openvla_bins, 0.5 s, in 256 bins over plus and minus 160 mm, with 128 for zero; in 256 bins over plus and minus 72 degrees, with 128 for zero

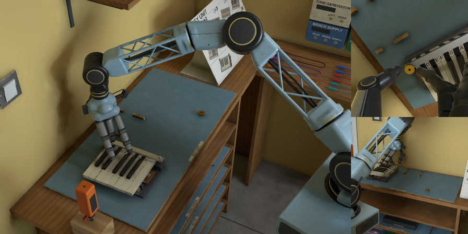R -246 57 1635, 0 74 67, 53 57 -63, 35, tips 0 -30 176, 30 124 157, 0 28 178, -30 120 161. Camera 1223, 0 -75 -67

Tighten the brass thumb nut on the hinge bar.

128 131 131 128 78 83 58 128 128 128 128 128 128 128 128 128 128 128 128
